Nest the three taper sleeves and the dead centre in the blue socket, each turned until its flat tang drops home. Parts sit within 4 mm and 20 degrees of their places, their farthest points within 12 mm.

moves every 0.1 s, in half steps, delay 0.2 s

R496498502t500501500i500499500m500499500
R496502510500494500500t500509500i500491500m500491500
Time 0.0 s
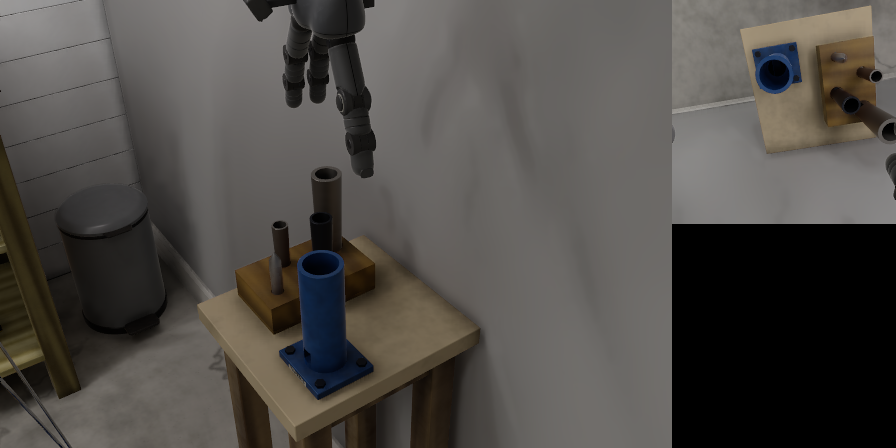C534 R497591434501600500465500594152t500408677i515590678m485590678e457483334

R494508524500486500500t500512500i500488500m500488500
R491520547500476500500t500511499i500489499m500489499
R488530568500468500500t500508499i500490499m500490499
R485538585500462500500t500507500i500489500m500489500e535500574
R486542594500462500500t500506500i500488500m500488500e536500584
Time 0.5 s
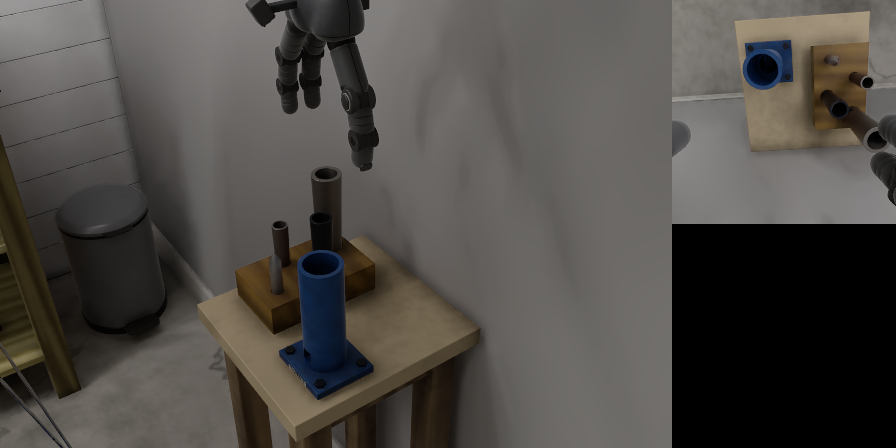C534 R495596446500600500447500585128t500423676i515574678m485574678e461483343

R484544595501462499500t500506500i500488500m500488500e538506588
R483546597503464500500t500507500i500488500m500488500e538512588
R484548592503464500500t500508500i500488500m500488500
R487548584503462500500t500508500i500488500m500488500
R489540564503466500500t500509500i500488500m500488500
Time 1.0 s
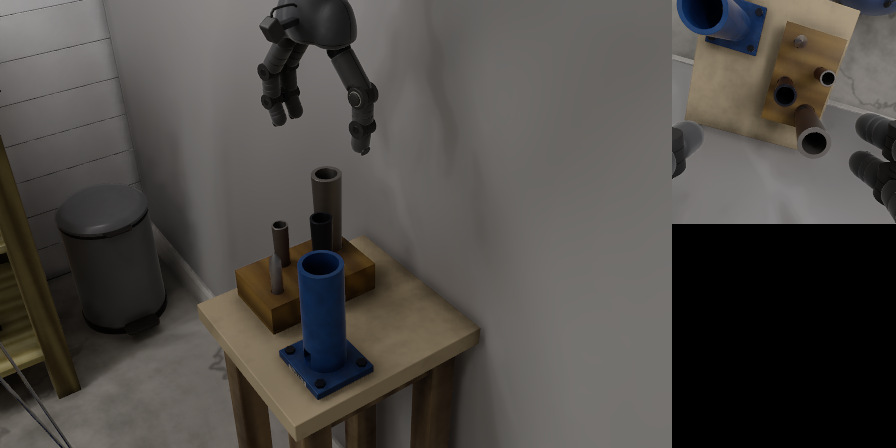C534 R492608469500600499423500564103t500432677i515558678m485558678e471484368

R493532540501474499500t500509500i500495500m500495500
R493520519501482499500t500510500i500495500m500495500
R496506507t500510500i500497500m500497500
Rt500510500
Rt500502500i500497500m500497500
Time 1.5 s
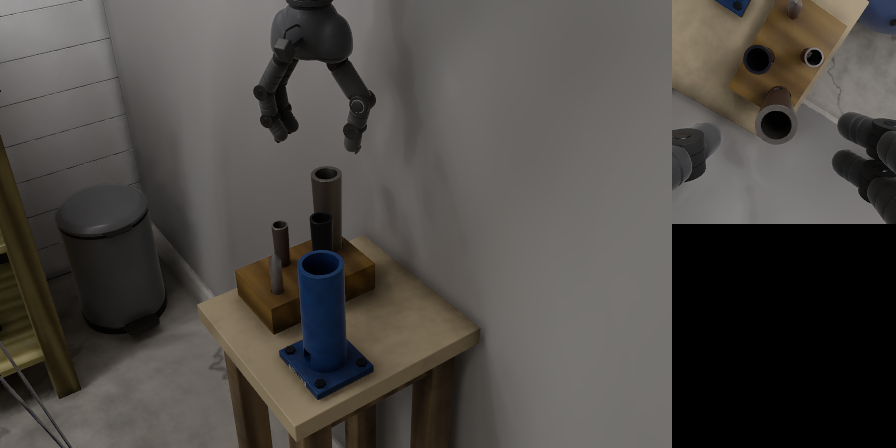C534 R490616479500600500411500546076t500448677i515546678m485546678e475487379

Rt500510499i500490499m500490499
Rt500504500i500497500m500497500
Rt500512498i500493499m500493499
R496496502t500498500i500505500m500505500e499498501
hold
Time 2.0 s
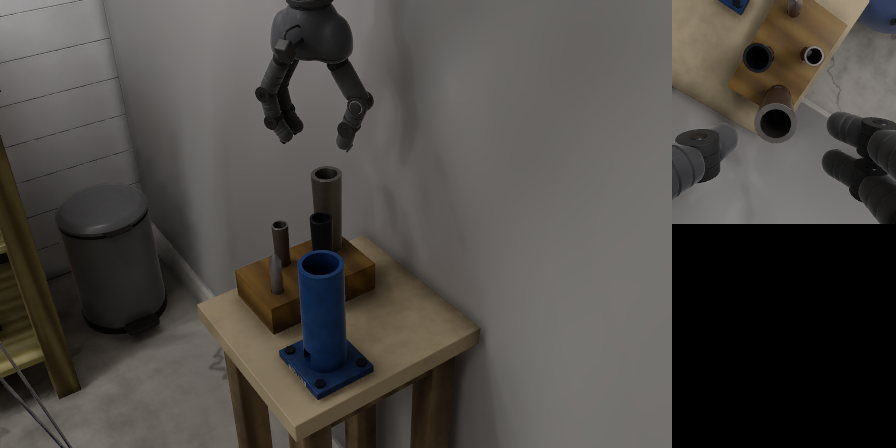C534 R490616479500600500411500546058t500459676i515539677m485539677e475487379

R496496502
R496496502
hold
R499500501t500505500i500495500m500495500
R504510504
R509524505
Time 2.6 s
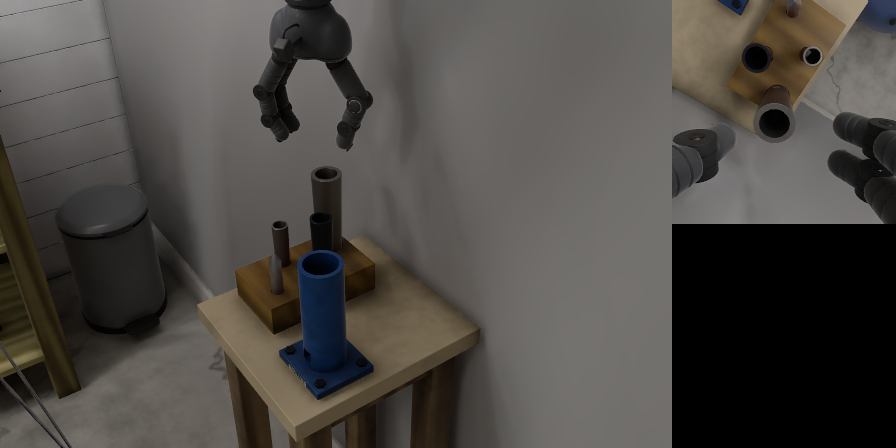C534 R490616479500600500411500546068t500454676i515545678m485545678e474486379

R513540507t500500501i500500501m500500501
R514550505t500507499i500495500m500495500
R506552503t500503500i500497500m500497500e522532512
R499548501t500509498i500493499m500493499e517528511
R496536502t500499500i500499500m500499500e514524505
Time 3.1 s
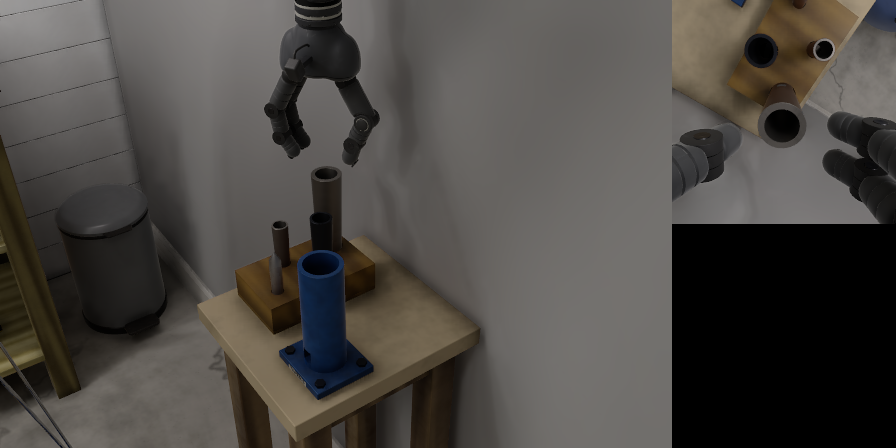C534 R494627480500600500411500546053t500462676i515538678m485538678e479493383

R497526500e511520502
R497510500
hold
Ri500501500m500501500
hold
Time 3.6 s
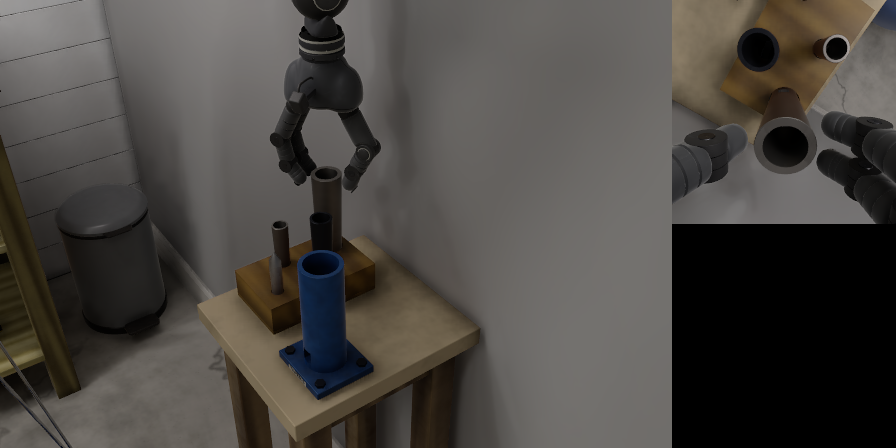C534 R494634480500600500411500546052t500461676i515536678m485536678e481496384

Rt500504500i500495500m500495500
Ri500495500m500495500
hold
Rt500504500i500496500m500496500
Rt500504500i500496500m500496500
Ri500496500m500496500
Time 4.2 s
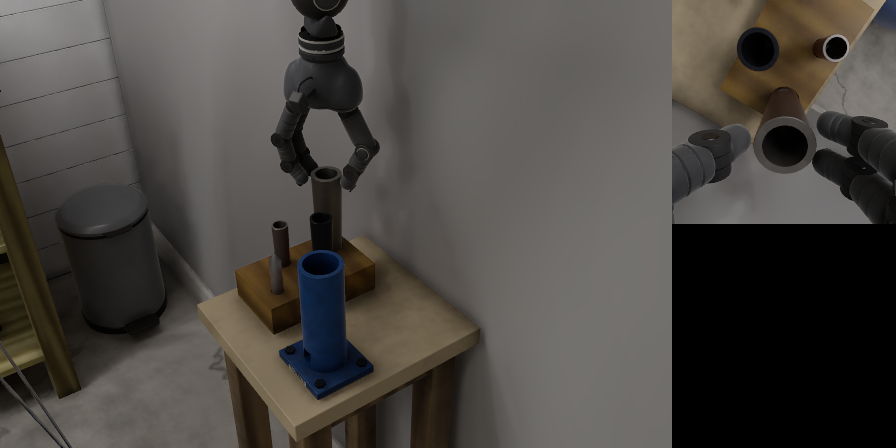C534 R494634480500600500411500546044t500465676i515532678m485532678e481496384

Rt500504500i500496500m500496500
Rt500499500i500496500m500501500
Ri500496500m500501500
Rt500506499i500496499m500495499
Rt500517496i500490497m500487497
Rt500517495
Rt500517494i500488496m500487496
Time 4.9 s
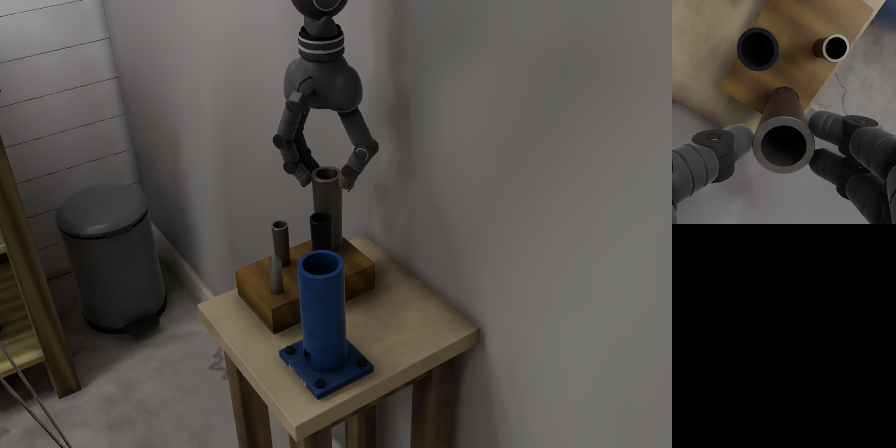C534 R493634480500600500411500546036t500469676i515527678m485528678e481496384

Rt500518494i500487496m500486496
Rt500519493i500485495m500484495
Rt500520493m500483495
Ri500484495
R499494501t500521493m500482495
R499482501i500483495
R497466503t500523492i500482494m500481494
R496444502t500526490i500480493m500479493
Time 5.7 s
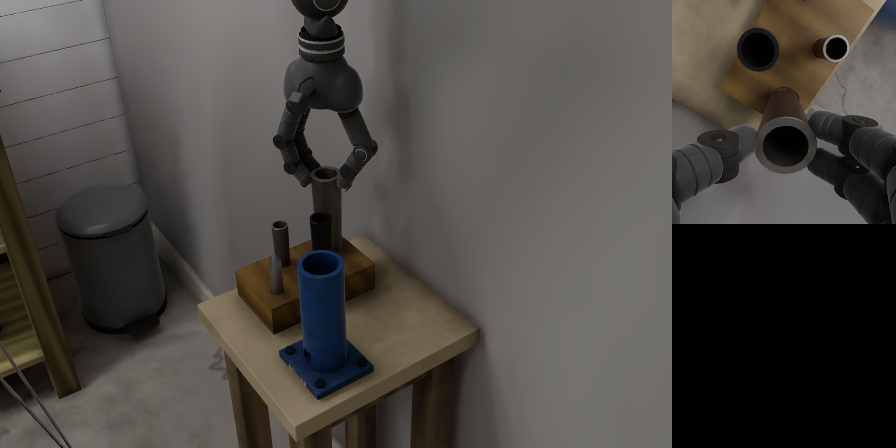C534 R494633480500600500411500546034t500470676i515526678m485528678e481496384

R497426500500502500500
R497400497500510500500m500478493e471456481
R497386492500518500500e464450474
R495384476500526500500e462454459
R496396455499530501500e463464443
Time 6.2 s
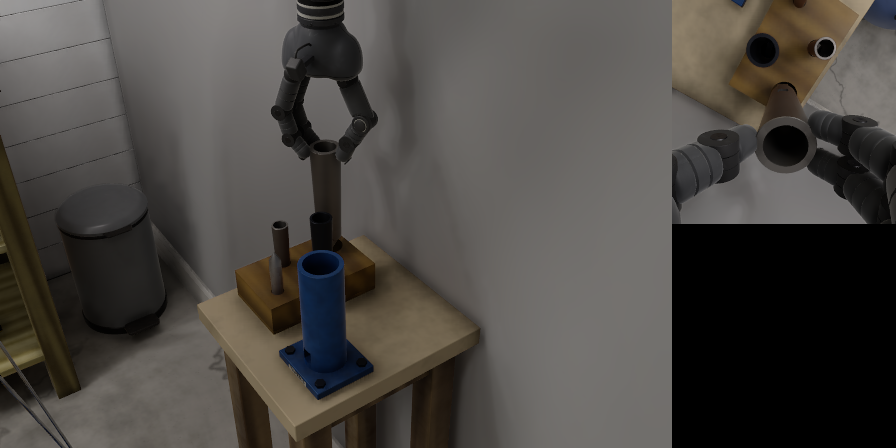C534 R494613479500600500415500552034t500470676i515526678m485528678e474486378

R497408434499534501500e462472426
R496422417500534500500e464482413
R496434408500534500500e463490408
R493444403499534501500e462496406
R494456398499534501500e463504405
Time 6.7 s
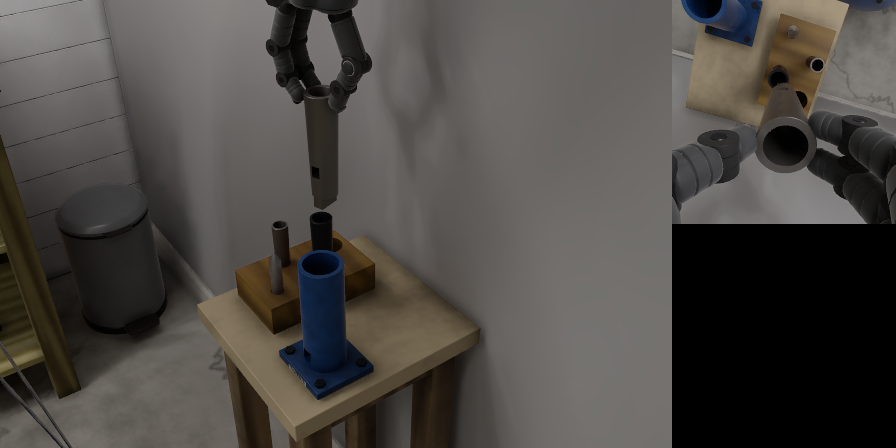C534 R493593463500600501432499573034t500470676i515526678m485528678e463479356

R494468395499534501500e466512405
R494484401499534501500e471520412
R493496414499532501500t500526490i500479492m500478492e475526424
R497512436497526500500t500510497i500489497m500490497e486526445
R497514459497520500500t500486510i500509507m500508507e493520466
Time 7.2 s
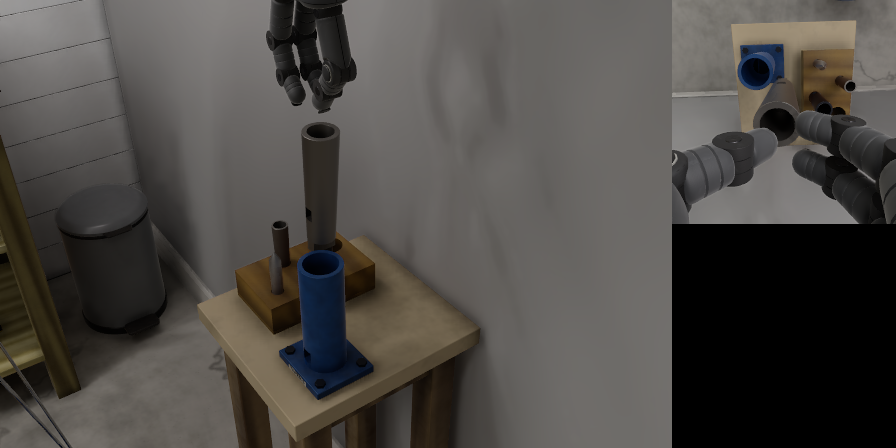C534 R492585436500600502458498591000t500493668i515509672m485509672e454482330

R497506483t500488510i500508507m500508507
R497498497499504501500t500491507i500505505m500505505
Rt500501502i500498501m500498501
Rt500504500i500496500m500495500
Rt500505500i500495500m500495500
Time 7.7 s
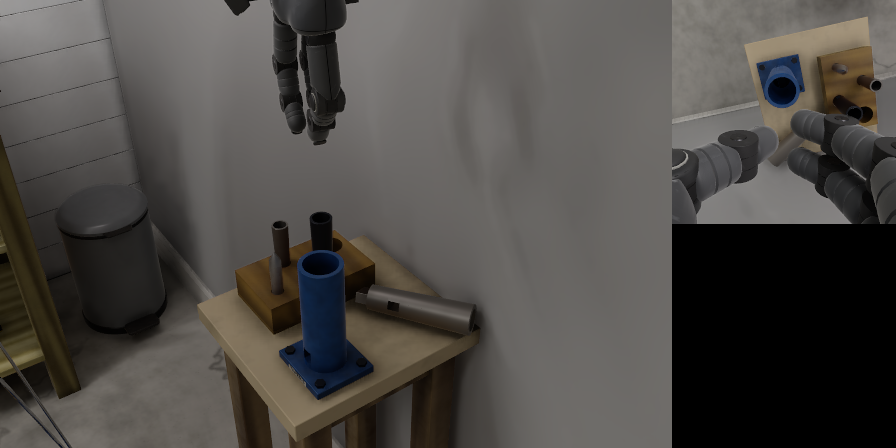C534 R492587428499600502470498595006t500485676i515513678m485513678e453484326

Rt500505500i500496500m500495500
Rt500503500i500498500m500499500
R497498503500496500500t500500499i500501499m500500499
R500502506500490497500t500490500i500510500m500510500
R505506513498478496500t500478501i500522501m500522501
